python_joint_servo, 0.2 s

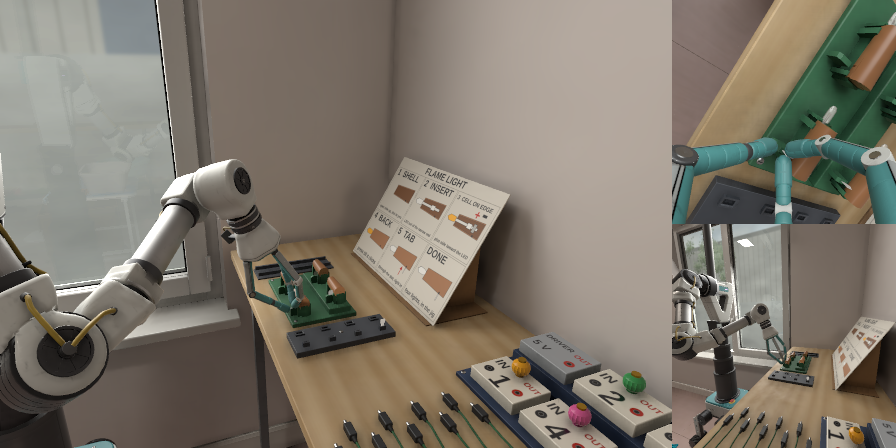R joints 26 30 -45 123 24 -97 49, 553 -120 38, 40 7 -91, 91 6 41, 6, tips 0 -14 200, 7 4 198, -6 3 196. Torso joints 363. Base. Camera 347 -911 492, 34 88 -33, 94 -35 0
arm.servo_j([0.453, 0.522, -0.783, 2.139, 0.411, -1.686, 0.861])
arm.gripper.move(0.006)
arm.move_thumb(0.000, -0.014, 0.200)
arm.move_index(0.007, 0.004, 0.198)
arm.move_middle(-0.006, 0.003, 0.196)
torso.move(0.363)
base.move(0.000, 0.000, 0.000)

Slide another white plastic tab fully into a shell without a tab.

arm.servo_j([0.453, 0.522, -0.783, 2.138, 0.411, -1.685, 0.861])
arm.gripper.move(0.007)
arm.move_index(0.008, 0.003, 0.198)
arm.move_middle(-0.007, 0.004, 0.197)
